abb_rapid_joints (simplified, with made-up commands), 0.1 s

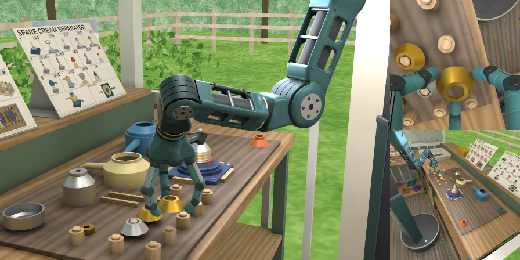R joints -19 15 90 -42 -108 -92, 455 55 88, 0 0 -100, -15 99 0, 56, tips 0 -35 152, 32 18 152, -32 18 152. Torso joints 811. Base. Camera 546 991 491, -14 -96 -26, -99 15 0
MoveAbsJ [-18.9,15.0,90.0,-41.7,-108.0,-91.9], v10, fine, tool0;
g_MoveTo 55.9;
Set_thumb [0.0,-35.4,152.2];
Set_index [31.8,18.4,152.5];
Set_middle [-31.8,18.4,152.3];
Set_torso [811.3];
Set_base [0.0,0.0,0.0];

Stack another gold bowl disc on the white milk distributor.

MoveAbsJ [-13.2,12.4,100.0,-43.1,-111.1,-100.6], v400, fine, tool0;
g_MoveTo 52.4;
Set_thumb [0.0,-33.3,152.5];
Set_index [30.0,17.4,151.4];
Set_middle [-29.8,17.4,151.8];
